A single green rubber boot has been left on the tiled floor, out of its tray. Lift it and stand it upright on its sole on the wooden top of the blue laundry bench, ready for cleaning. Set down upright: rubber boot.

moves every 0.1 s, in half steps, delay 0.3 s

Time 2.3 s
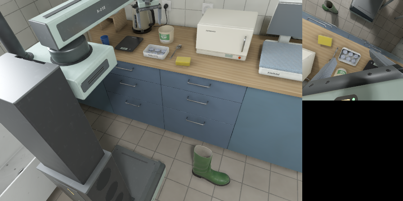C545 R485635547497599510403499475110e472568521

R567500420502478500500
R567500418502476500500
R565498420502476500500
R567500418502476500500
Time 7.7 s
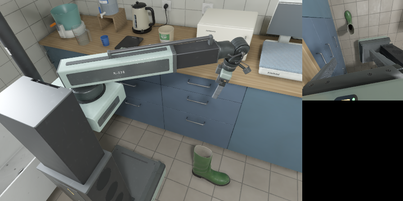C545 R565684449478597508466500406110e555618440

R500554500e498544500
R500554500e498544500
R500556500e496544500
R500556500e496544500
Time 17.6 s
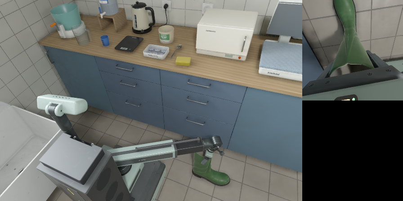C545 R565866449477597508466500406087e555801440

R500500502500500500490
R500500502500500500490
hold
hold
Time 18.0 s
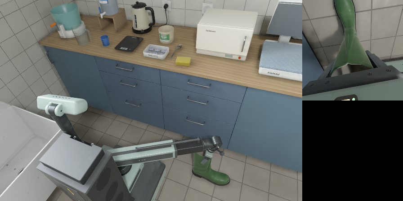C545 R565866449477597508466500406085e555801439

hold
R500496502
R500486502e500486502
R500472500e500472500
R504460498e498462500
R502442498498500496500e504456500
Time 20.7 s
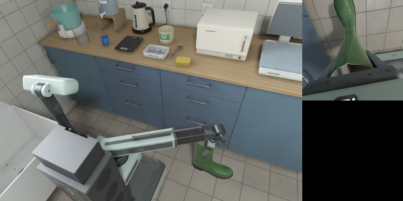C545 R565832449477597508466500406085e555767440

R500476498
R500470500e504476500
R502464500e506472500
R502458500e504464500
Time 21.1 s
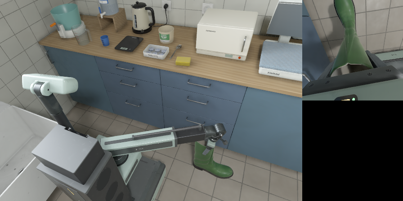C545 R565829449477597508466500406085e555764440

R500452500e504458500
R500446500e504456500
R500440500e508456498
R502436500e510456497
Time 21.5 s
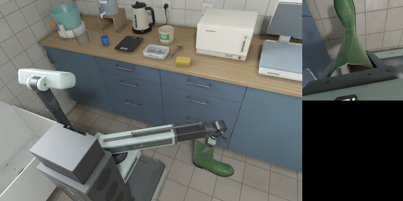C545 R565822449477597508466500406085e556758440

R502440500e504456500
R500440498e500456500
R500440498e500456500
R500438500e504456500
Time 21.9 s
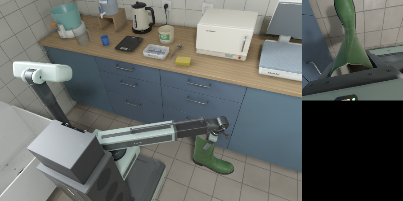C545 R565812449475596509466500406085e557748439

R500438500e504456500
R500438500e502456500
R500438500e502456500
R502438500e502456500
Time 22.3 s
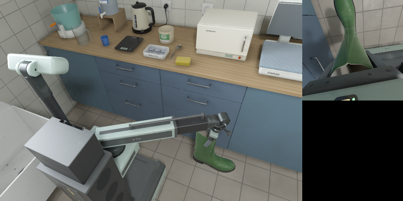C545 R565802449475596509466500406085e557738439

R502440500e502456500
R500440500e500456500
R500438500e500456500
R500438498e504456500
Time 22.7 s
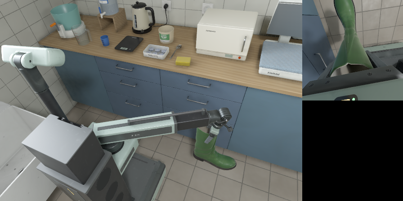C545 R565792449475596509466500406085e557728439

R500436498e504456500
R500440500e500456500
R500440500e500456502
R502440500e502456500
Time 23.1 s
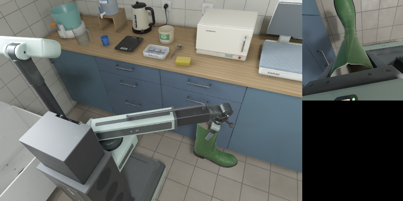C545 R565782449475596509466500406085e557718439

R500438500e502456500
R500440500e502456500
R500436500e502456500
R502438498e502456500
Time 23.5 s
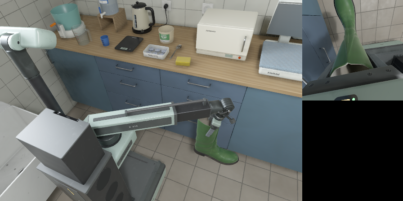C545 R565772449475596509466500406085e557708439

R500440498e500456500
R500440500e500456500
R500440500e502456502
R500438500e504456500
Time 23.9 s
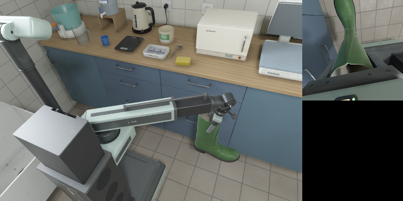C545 R565760449475596509466500406085e557696439

R500440500e502456500
R500438500e502456500
R502440500e502456500
R500440498e502456500
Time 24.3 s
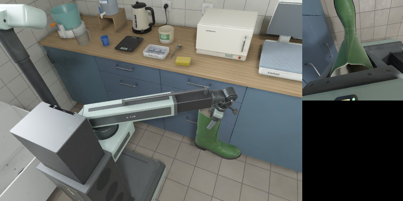C545 R565750449475596509466500406085e557686439

R500444498e498456500
R500448500e496456502
R500456500e498462502
R500466500e494472502
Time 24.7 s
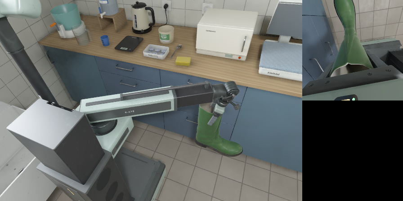C545 R565742449475596509466500406085e557678439

R500478500e500486502
R500490500e502498502
Re500504500
hold
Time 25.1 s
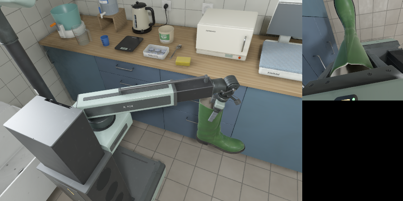C545 R565733449477597508466500406085e555668440

hold
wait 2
R502496500
R502490500
R500482498
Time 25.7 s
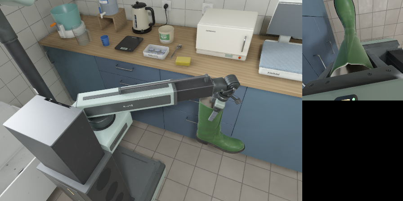C545 R565733449477597508466500406085e555668440

R500476498
R500470500e504478498
R500464500e504472500
R500458500e502464500
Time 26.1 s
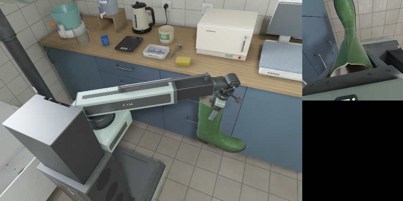C545 R565730449477597508466500406085e555666440

R500452498e504458500
R500446500e506456500
R500440500e510456497
R500438500e508456498
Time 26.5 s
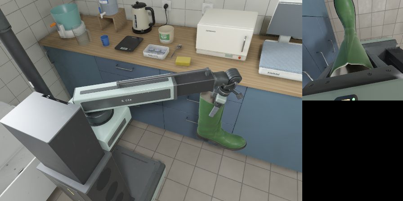C545 R565722449477597508466500406085e555658440

R500440498e504456500
R500438500e502456500
R500438500e502456500
R500440500e502456500
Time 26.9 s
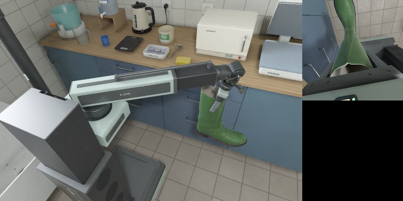C545 R565712449475596509466500406085e557648439

R500440498e500456500
R500440500e502456500
R500440500e502456500
R500440500e502456500
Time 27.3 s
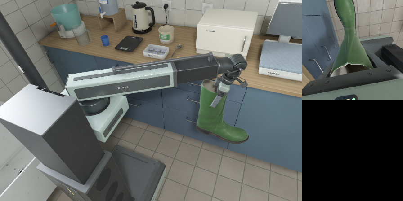C545 R565702449475596509466500406085e557638439

R500438498e502456500
R500438500e504456500
R500438500e504456500
R500440500e500456500
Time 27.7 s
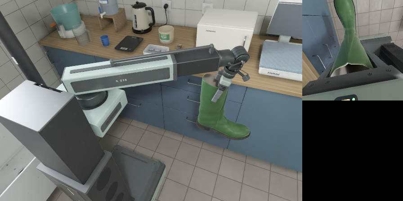C545 R565690449475596509466500406085e557626439

R500440498e502456500
R500438498e502456500
R500438500e504456500
R500438500e502456500
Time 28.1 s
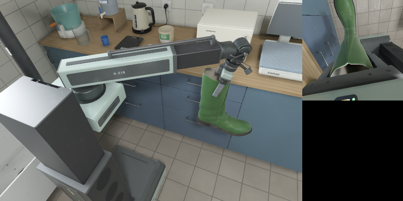C545 R565682449475596509466500406085e557618439

R500438500e502456500
R500438500e502456500
R500440500e500456500
R500438500e502456500
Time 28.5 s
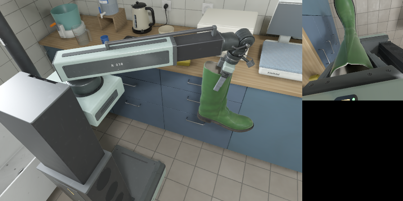C545 R565672449475596509466500406085e557608439

R500438498e502456500
R500440498e502456500
R500438500e500456500
R500440500e500456500
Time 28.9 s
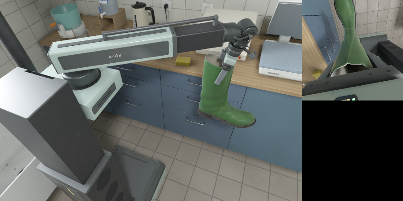C545 R565662449475596509466500406085e557598439

R500440500e500456500
R500438498e502456500
R498438500e502456500
R498440500e500456500
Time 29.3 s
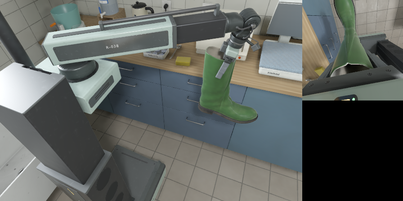C545 R565652449475596509466500406085e557588439

R500444500e498456502
R500448498e496456502
R500458498e496462502
R500468500e494474502
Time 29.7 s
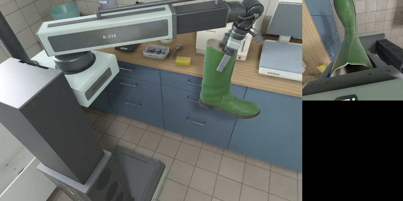C545 R565642449475596509466500406085e557578439

R500480500
R500490500
Re500504500
Re498508500
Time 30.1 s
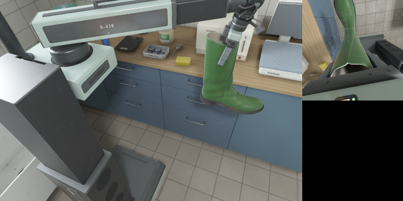C545 R565634449477597508466500406085e555569440

Re498508500
Re500508500
Re500508500
Re498508500
Re498508500
R500500502e500508502
R500500508e500508508
R501500520e501506518
R504500534e504506530
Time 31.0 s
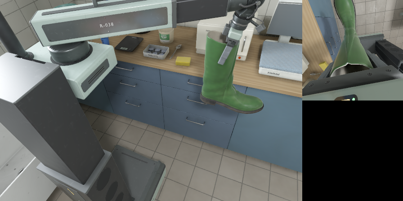C545 R565633449477597508466500406085e555568440

R507500546500502496500e506506540
R510500560e509506550
R510498574500502498500e512506561
R513498587500502498500e516506573
